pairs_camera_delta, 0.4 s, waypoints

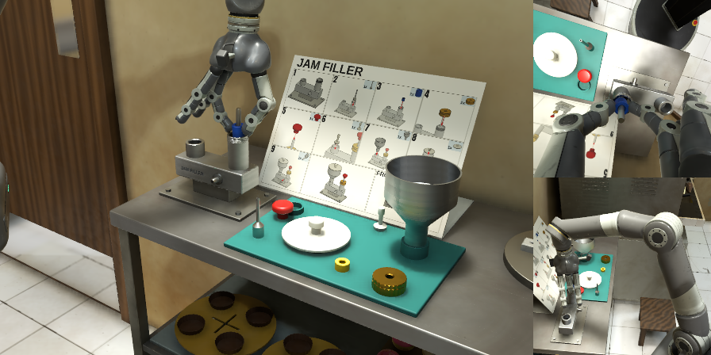R -56 -108 1161, -7 94 35, -92 -20 34, 18, tips 0 -22 176, 30 108 170, 0 19 178, -30 107 171. Base. Camera 562, -1 -91 -41

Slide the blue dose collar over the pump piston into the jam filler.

position x=+0 y=-5 z=-2 grip=-1 thumb thumb_x=+0 thumb_y=-1 thumb_z=+0 index index_x=+0 index_y=+0 index_z=+0 middle middle_x=+0 middle_y=+1 middle_z=+0 ring ring_x=+0 ring_y=+0 ring_z=+0 | base forward=+0 left=+0 turn_left=+0.0
